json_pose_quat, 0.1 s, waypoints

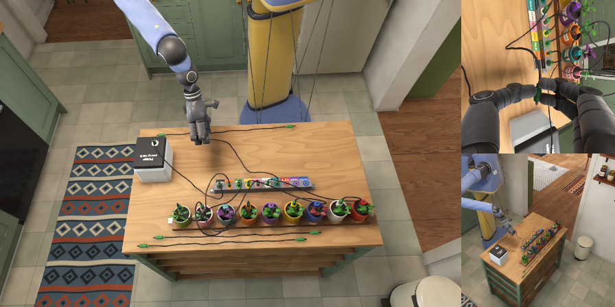R 591 -665 1080, 46 -1 -89, 78 -48 41, 3, tips 0 -14 158, 15 9 160, -15 13 161. Base. Camera 1235 -768 2071, -48 15 -87, 37 93 -4
{"arm": {"position": [0.591, -0.665, 1.080], "rotation": [0.125, 0.837, 0.495, 0.199], "gripper": 0.003, "thumb": [0.000, -0.014, 0.158], "index": [0.015, 0.009, 0.160], "middle": [-0.015, 0.013, 0.161]}, "base": [0.000, 0.000, 0.000]}

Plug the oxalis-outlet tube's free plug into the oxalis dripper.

{"arm": {"position": [0.726, -0.663, 1.187], "rotation": [0.194, 0.818, 0.411, 0.353], "gripper": 0.000, "thumb": [0.000, 0.007, 0.143], "index": [0.015, -0.009, 0.148], "middle": [-0.015, -0.007, 0.148]}, "base": [0.000, 0.000, -0.001]}
